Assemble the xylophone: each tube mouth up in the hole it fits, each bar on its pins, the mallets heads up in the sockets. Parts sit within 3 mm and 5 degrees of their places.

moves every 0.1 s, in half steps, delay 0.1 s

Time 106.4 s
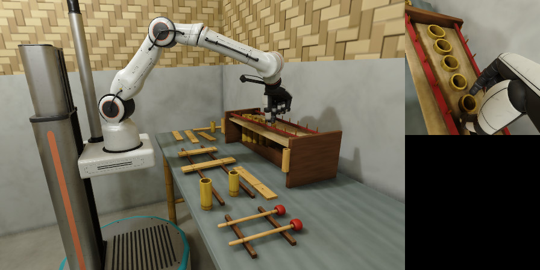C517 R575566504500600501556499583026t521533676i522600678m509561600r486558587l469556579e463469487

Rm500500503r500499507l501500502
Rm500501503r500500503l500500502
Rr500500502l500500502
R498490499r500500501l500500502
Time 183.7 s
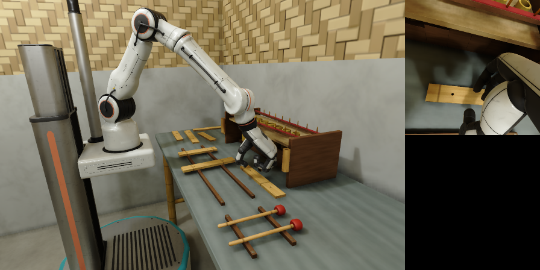C517 R541600454476595518597525497024t523535654i524599656m509562605r485557594l470555585e453465473

R505504498497476481500
R506504496496478481500
R506504496495480482500
R503504497496482485500
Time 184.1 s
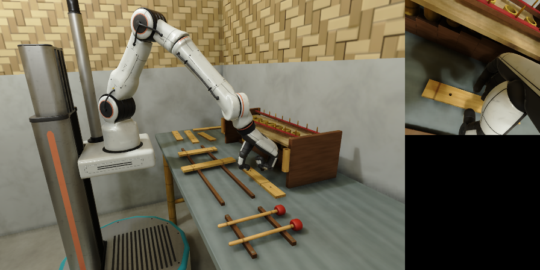C517 R544601452486598511598513513024t523535654i524599656m509562605r485557594l470555585e453465471

R503504497493484486500
R504504495493486486500
R504504495492486488500
R502506495491488490500
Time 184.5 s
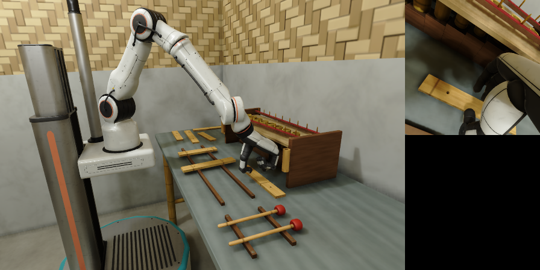C517 R545602451495600504597504524024t523535654i524599656m509562605r485557594l470555585e453465471

R502508496493492490500
R501508498495494491500
R501506498
hold
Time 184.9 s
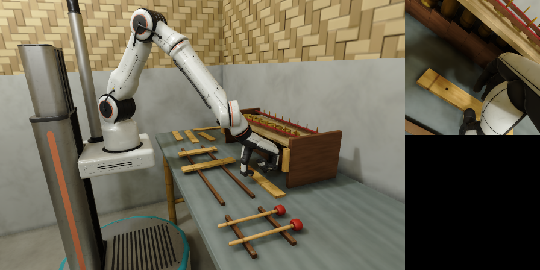C517 R546604450500600500596500529024t523535654i524599656m509562605r485557594l470555585e453466470

hold
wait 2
R499504502
R499508502500502500500
R499510502
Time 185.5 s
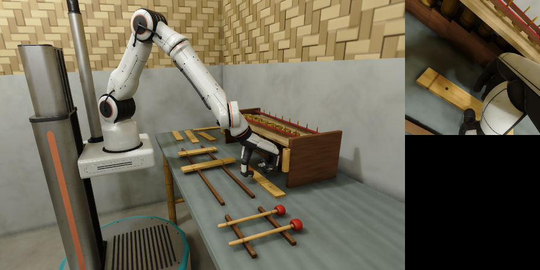C517 R547605450500600500596500529024t523535654i524599656m509562605r485557594l470555585e454466470

R497508501
R497510501
R499510502
R499510502
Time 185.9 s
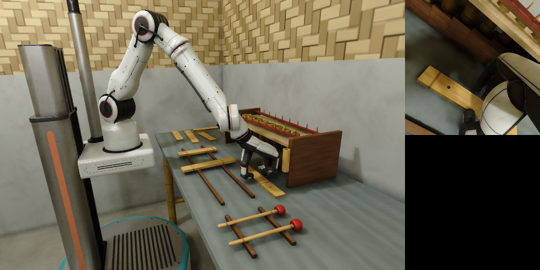C517 R546607450500600500596500528024t523535654i524599656m509562605r485557594l470555585e455467469

R500506500
R498502499
hold
R497498501
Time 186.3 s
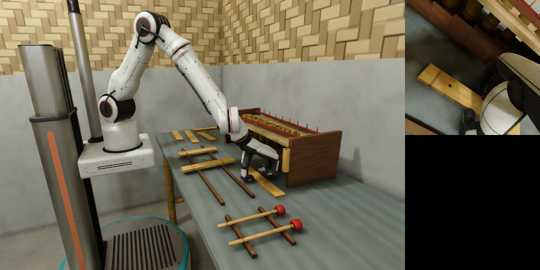C517 R547609450500600500596500528024t523535654i524599656m509562605r485557594l470555585e455468469

Rt501505500i501496500
hold
Ri501496501
Rt500500499i500498499
Rt500509496i501490496m500500497r500501497l500501497
Rt502518493i503483492m500499495r501500496l501500496
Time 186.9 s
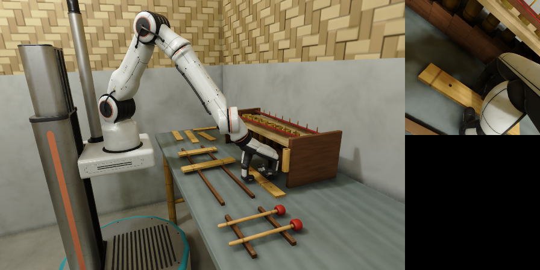C517 R546609450500600500596500528020t524538654i524595656m509562605r485557594l470555585e455468469

Rt502521492i503481491r500500496l501500496
Rt502522492i503480491m500500495r500500496l501501496
Rm500500495r500500496l501501496
Rm500500496r500501496
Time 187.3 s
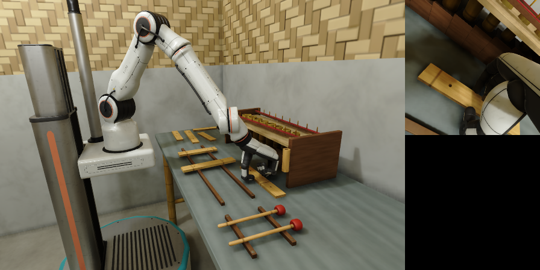C517 R546609450500600500596500528018t524539654i524594655m509562599r486557588l470556579e455468469

Rm500500496r500501496l500501497
R500494500m500500496r500501496l500501497
R500480500m500500496r500501496l500501497
R499460502m500501496l500501497
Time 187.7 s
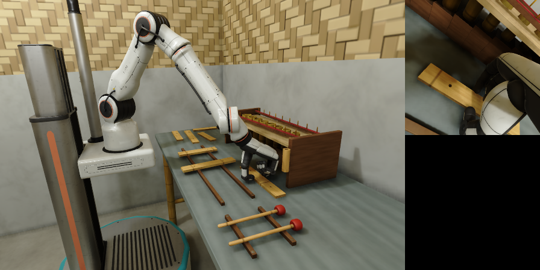C517 R547608450500600500596500528017t524539655i524594655m509561593r486558583l470558575e455467469

R497438501r499502498
R497418501
R499400502m500502499r499502499l500501499
R501392503
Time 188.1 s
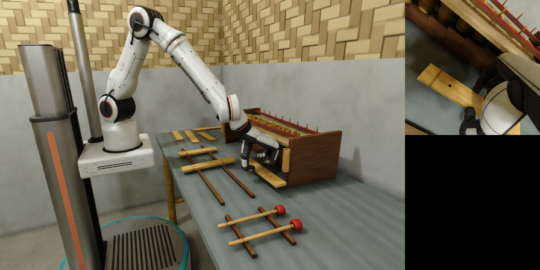C517 R546594450501600500596499528018t524539655i524594655m509563590r486559580l469559573e446461474

R503386503
R508382508
R507386510
R508388512
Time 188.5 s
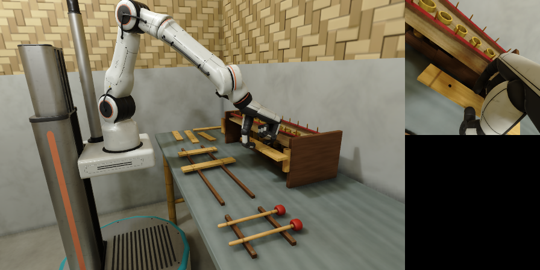C517 R547570452501600500596499528019t524539655i524594656m509564589r486560580l469560572e436455480

R512386518499502502500
R515394524499508502500
R523408532502520501500
R528428541502528501500
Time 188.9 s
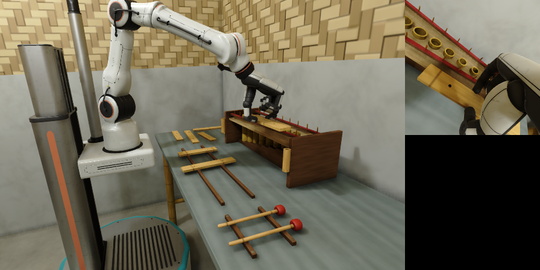C517 R550547456500600499597500524019t524539655i524594656m509564589r486560580l469560572e429452485

R533462549500528500500
R537486556498528499500
R542500564500530500500
R542504569501530498500
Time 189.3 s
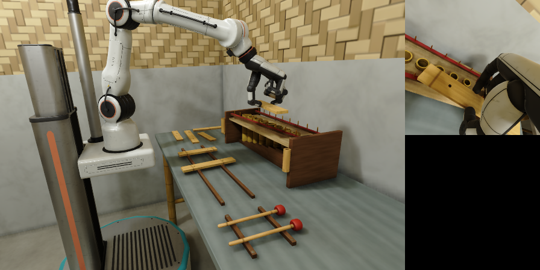C517 R558540466499600499600501502019t524539655i524594656m509564589r486560580l469560572e429452489

R540506572499532497500
R534504572498532499500
R531504573500532500500
R528506576501536498500
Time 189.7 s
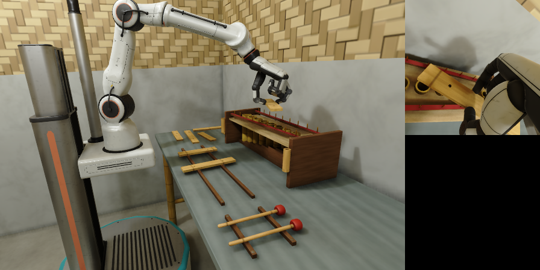C517 R566542482499600500597501478019t524539655i524594656m509564589r486560580l469560572e434453493

R523506580499538497500
R521506590499542497500
R517506599498546499500
R509508609500550500500
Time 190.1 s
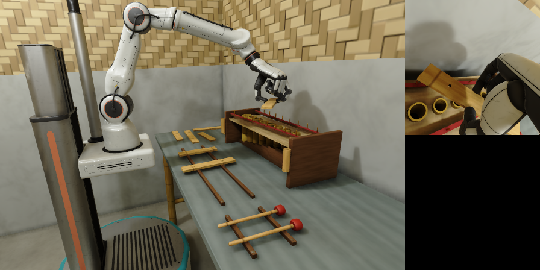C517 R572543500500600500586500450019t524539655i524594656m509564589r486560580l469560572e442456501

R500510609500552500500
R488510611500552500500
R478510608499550502500
R473510600501548503500
